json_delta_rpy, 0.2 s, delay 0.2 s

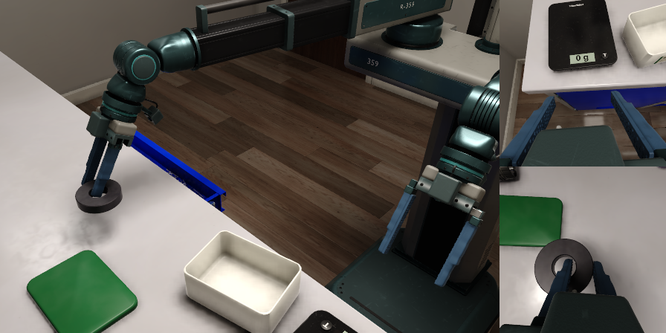R 877 -313 96, 52 -3 -86, -6 -100 0, 29. L 633 194 108, 59 2 -81, 3 -100 -1, 80. Camera 1141 373 634, -56 -58 -59, -72 70 0

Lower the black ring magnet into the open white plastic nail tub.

{"right": {"position": {"x": -7.3, "y": 26.5, "z": 1.1}, "rotation": {"roll": -0.1, "pitch": -0.7, "yaw": 1.5}, "grip": 0.00}}
